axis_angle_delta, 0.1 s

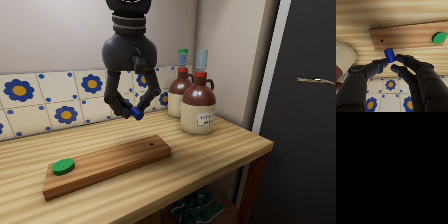R 452 266 144, 23 22 -95, -69 73 0, 11, tips 0 -20 176, 15 18 178, -15 8 177. Base. Head 23 21. Camera 139 35 278, 86 36 -36, 39 -92 0

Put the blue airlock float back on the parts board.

position: -1.7 1.1 -3.6; rotation: -0.63 0.62 0.47 8.6; gripper: 0.0; thumb: 0.0 0.3 -0.1; index: 0.0 -0.4 -0.1; middle: 0.0 0.0 0.0
base: 0.0 0.0 0.0
head: -0.1 0.1
